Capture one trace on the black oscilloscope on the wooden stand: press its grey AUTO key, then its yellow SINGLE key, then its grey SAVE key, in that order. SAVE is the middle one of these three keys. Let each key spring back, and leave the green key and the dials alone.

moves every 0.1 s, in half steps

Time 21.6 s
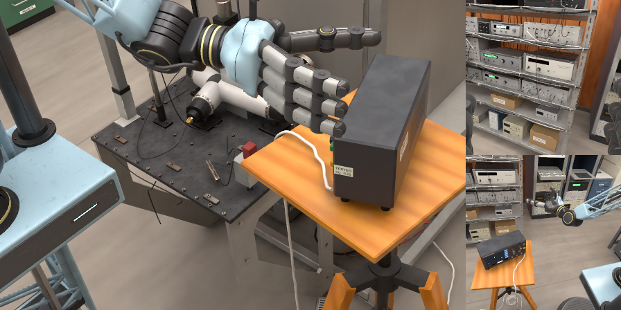C540 R522609421592506461461496408152t500408676i530590678m500590678r470590678e375525436

hold
Rt500509504i500495502m500495502r500495502
Rt500540512i500476509m500476509r500476509
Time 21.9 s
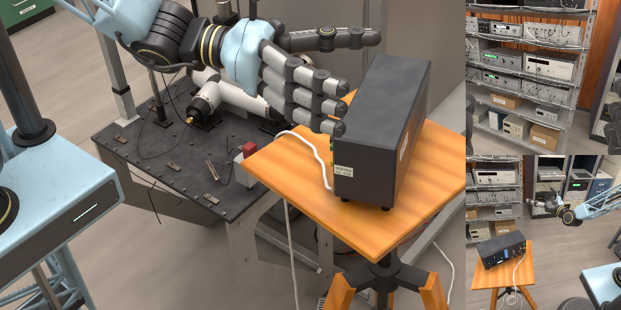C540 R522609421592506461461496408152t500409677i530590678m500590678r470590678e375525436

Rt500581510i500449513m500449513r500449513
Rt500613491i500435509m500435509r500435509
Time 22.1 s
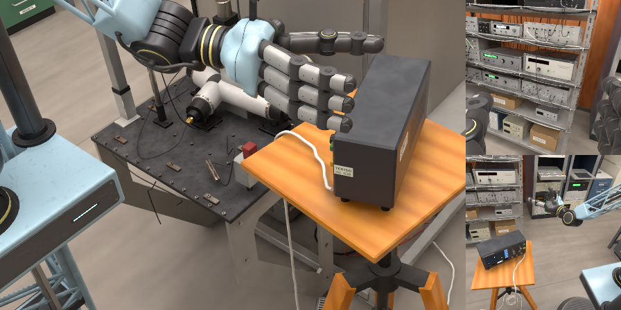C540 R522609421592506461461496408108t500438687i530570686m500570686r470570686e375525436

Rt500605474i500442503m500442503r500442503
Rt500571472
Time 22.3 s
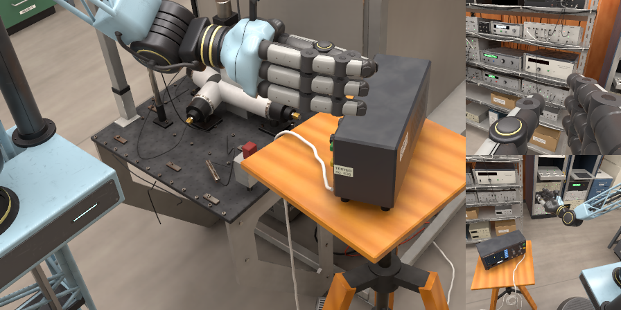C540 R522609421592506461461496408000t500507682i530529691m500529691r470529691e375525436

Ri500489499m500489499r500489499
Rt500519489i500497498m500488498r500497498
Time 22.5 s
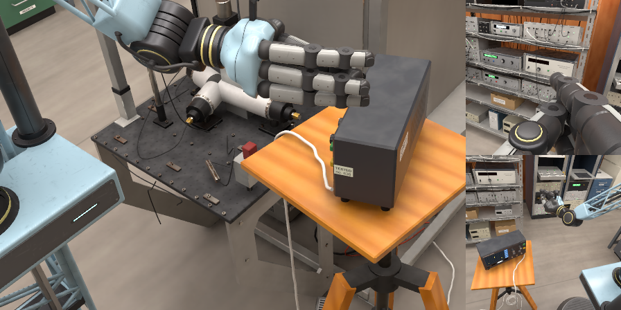C540 R522609421592506461461496408000t500518677i530516690m500534692r470516690e375525436

Rt500512491i500489489m500475488r500489489
Rt500494498i500493469m500473468r500493469
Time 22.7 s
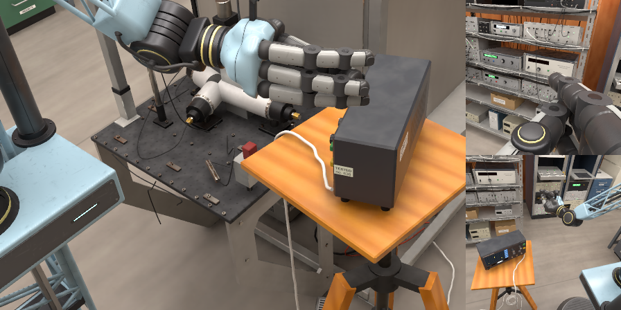C540 R522609421592506461461496408000t500521676i530511687m500535691r470511687e375525436

Rt500483499i500501450m500479448r500501450
Rt500480500i500507458m500478450r500507458
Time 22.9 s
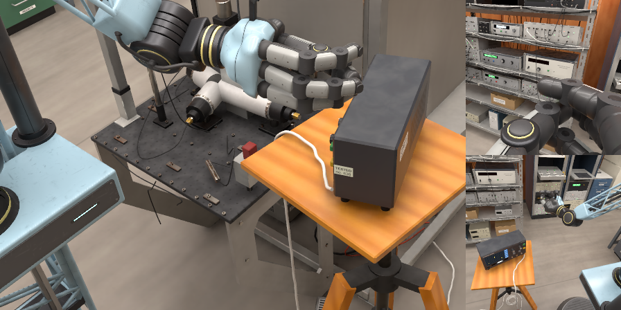C540 R522609421592506461461496408000t500522670i530503660m500537677r470503660e375525436

Rt500480504i500510477m500479461r500510477
Rt500493499i500507494m500493482r500507494
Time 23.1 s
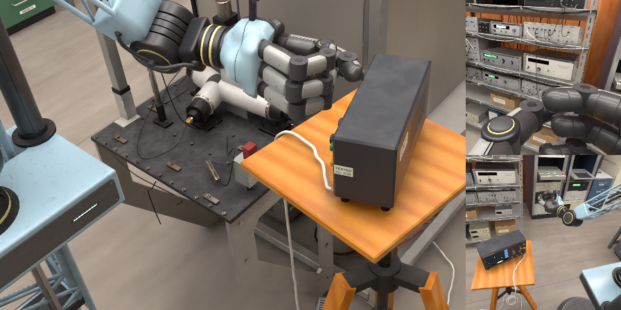C540 R522609421592506461461496408000t500505674i530509637m500515641r470509637e375525436

Rt500492501i500505497m500502496r500505497
Rt500495501i500503496m500501495r500503496
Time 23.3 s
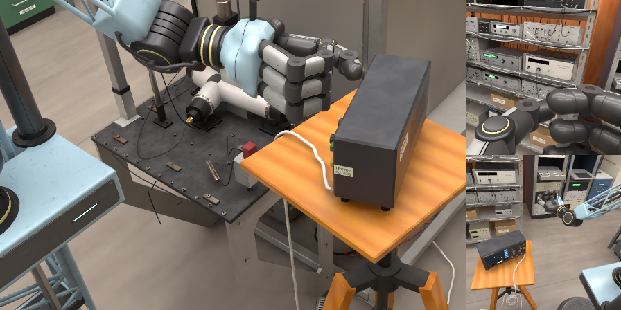C540 R522609421592506461461496408000t500503673i530513636m500517638r470513636e375525436

R496508509t500496502m500499495
R488522523501500502500
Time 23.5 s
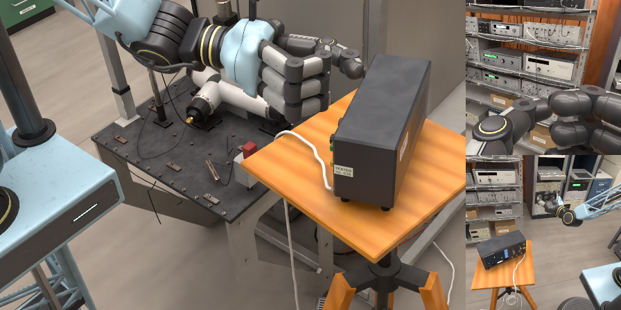C540 R521609421592507461461496408000t500499675i530514633m500516634r470514633e376525436

R481540540503500505500i500500499m500499499r500500499
R475552555503502505500t500500501
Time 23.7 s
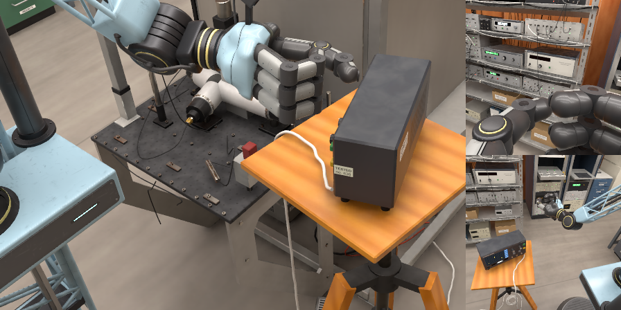C540 R519614425592509461461497408000t500499675i530514633m500516633r470514633e377525436

R471562564503502505500
R470566569504502507500t500501500
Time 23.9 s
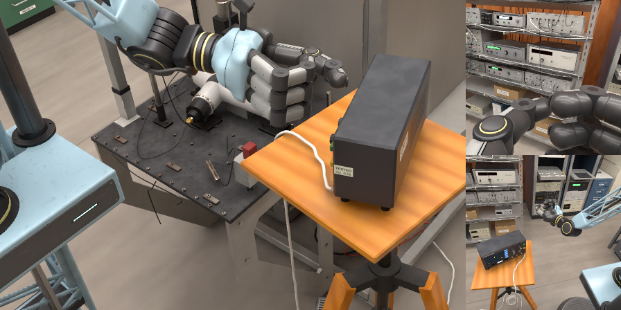C540 R516620432591511460460497408000t500499676i530514632m500516633r470514632e381526437

R470568569504502507500m500499499
R470570569504500507500t500501500
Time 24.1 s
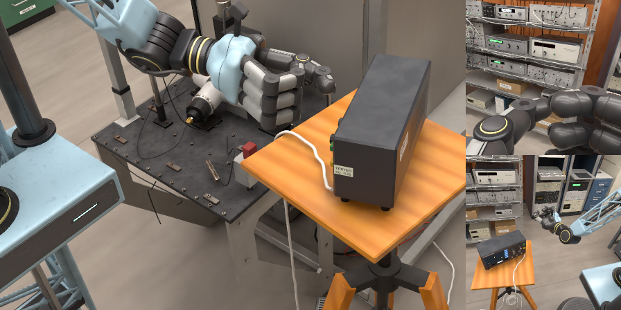C540 R514626438591513460460497408000t500499676i530514632m500515633r470514632e387527438

R472570568504500507500
R473570570504502507500
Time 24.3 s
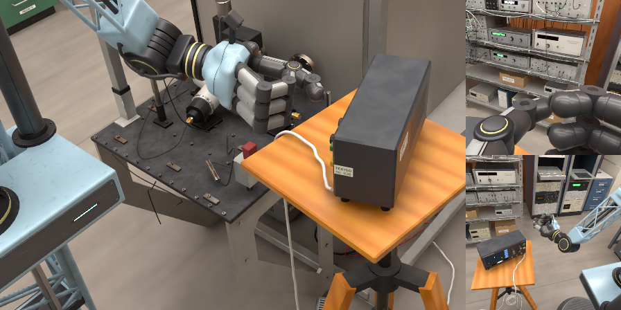C540 R510636447590517460460498408000t500499676i530514632m500515632r470514632e393528440

R473570570505502509500
R474572569505500509500
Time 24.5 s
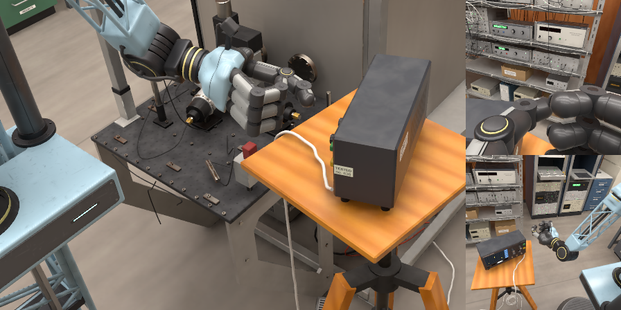C540 R507644455589520460459498409000t500500676i530514632m500515632r470514632e401531442

R474572569504500507500
R476572568504502507500
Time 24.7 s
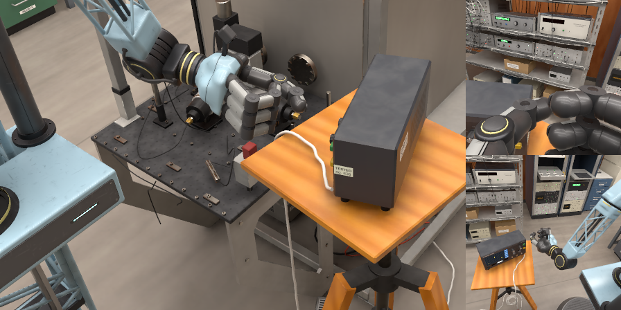C540 R504651463589523460459498409000t500500676i530514632m500515632r470514632e410534446

R478574567504502507500
R479576564504502507500
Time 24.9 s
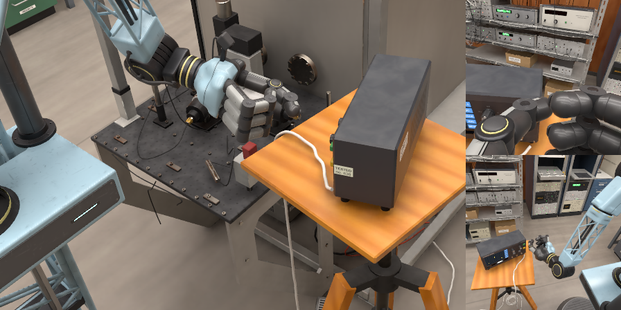C540 R501660470588526460459499409000t500500676i530514632m500515632r470514632e418539450

R483576564504500507500
R487578567504500507500
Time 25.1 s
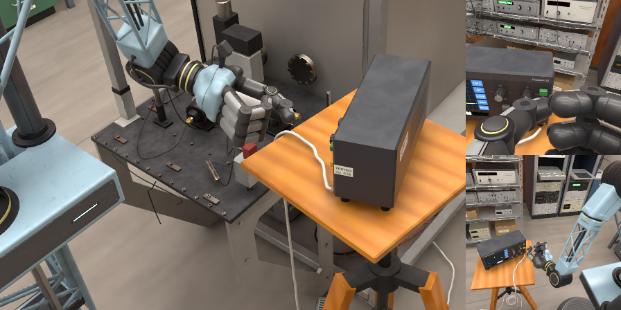C540 R499668478587528460458499409000t500500676i530514632m500515632r470514632e427545455

R491580562505502509500
R498582558505500509500
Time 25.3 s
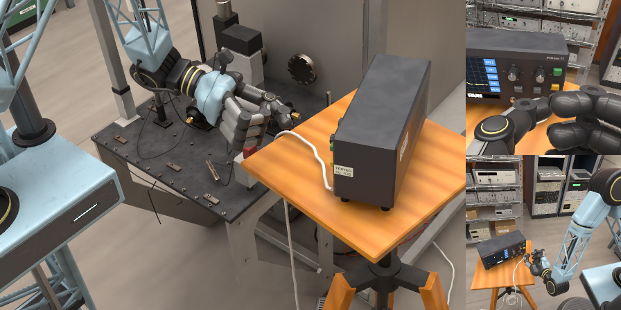C540 R498677485586532460458499409000t500500676i530514632m500515632r470514632e435552461

R512578546506500506500
R528572530505500504500
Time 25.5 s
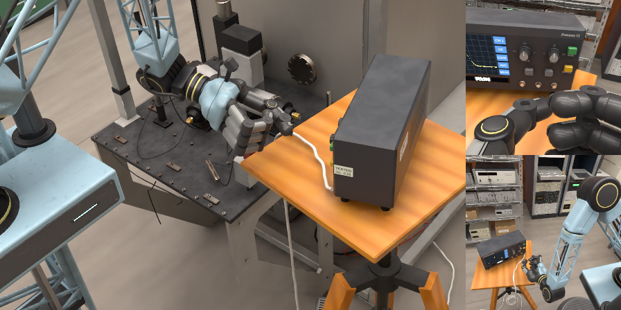C540 R499686490585534460457500410000t500500676i530514632m500515632r470514632e442559466

R535554513503500505500
R533530498503500505500
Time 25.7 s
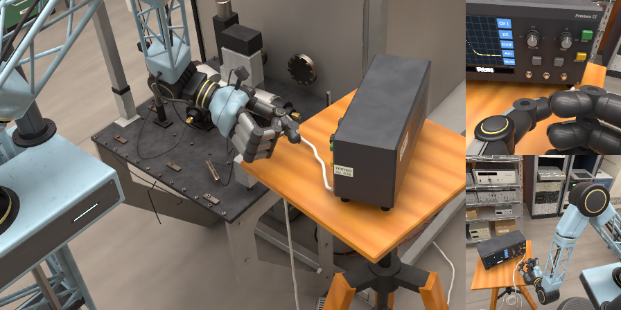C540 R502691492584536460457500410000t500500676i530514632m500515632r470514632e447564467

R521510493
R509504495
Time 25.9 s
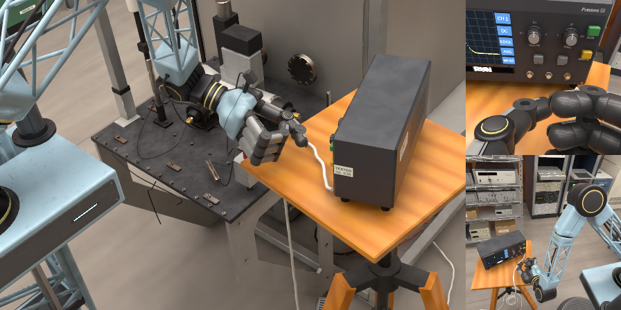C540 R506694491584537460457500410000t500500676i530514632m500515632r470514632e448565466

hold
hold
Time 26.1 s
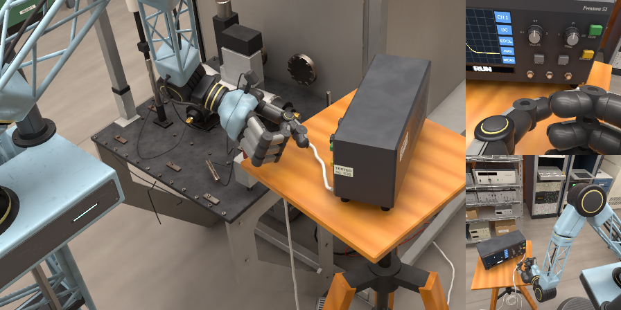C540 R507694491584537460457500410000t500500676i530514632m500515632r470514632e448565466

hold
hold
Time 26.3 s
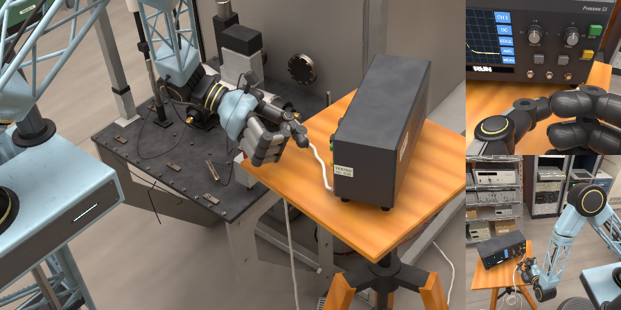C540 R506694491584537460457500410000t500500676i530514632m500515632r470514632e448565466

R513492499
R528484496
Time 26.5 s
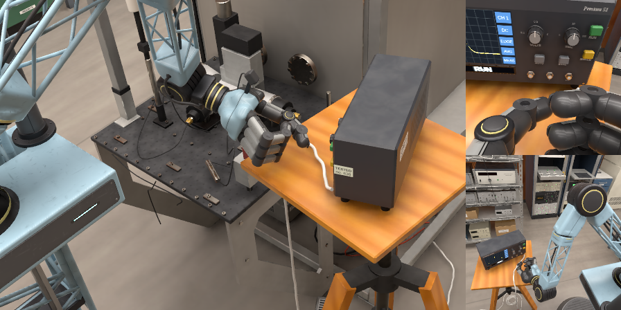C540 R508694491584537460457500410000t500500676i530514632m500515632r470514632e448565466

R543482490
R550484486
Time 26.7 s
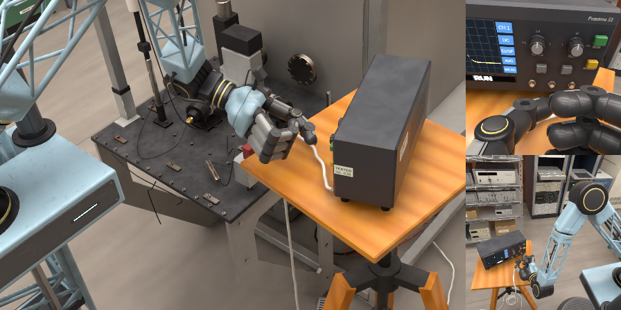C540 R512692490584537460457500410000t500500676i530514632m500515632r470514632e448564463

R543488487
R533494489
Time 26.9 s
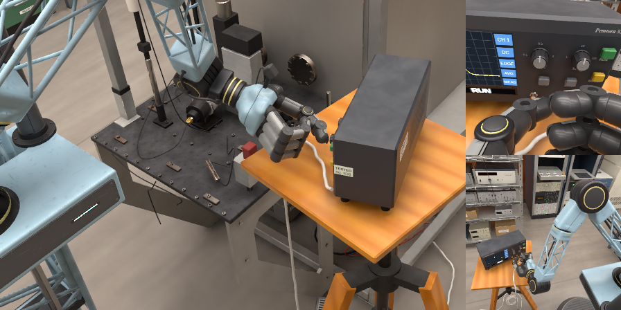C540 R517690489584538460457500410000t500500676i530514632m500515632r470514632e448563461

R526498490
R525500488
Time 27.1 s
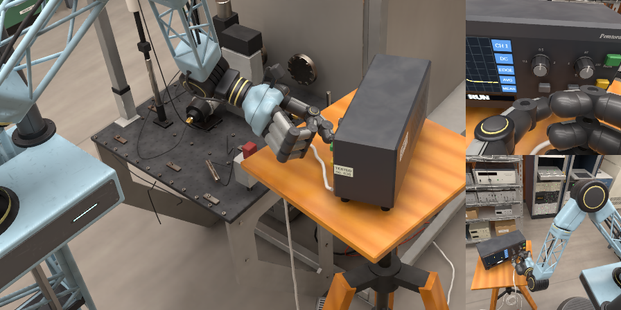C540 R519690488584538460457500410000t500500676i530514632m500515632r470514632e448564460

R523500487
R517500490
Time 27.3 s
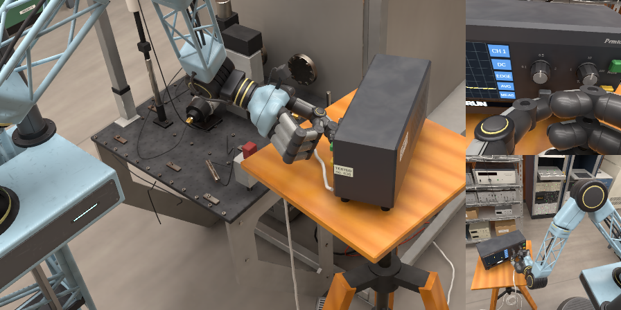C540 R522690487584537460457500410000t500500676i530514632m500515632r470514632e449564459

R509498495
R502498499
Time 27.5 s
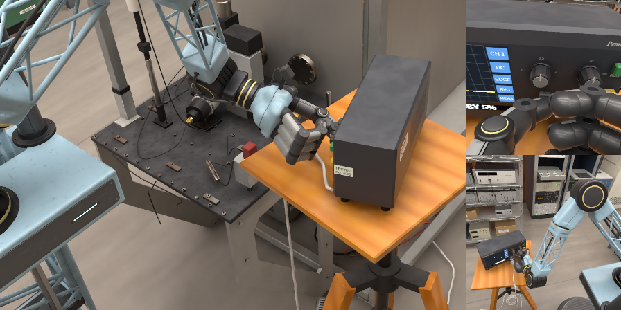C540 R524690486584538460457500410000t500500675i530514632m500515632r470514632e449564459

R489498504
R474498507t500500501
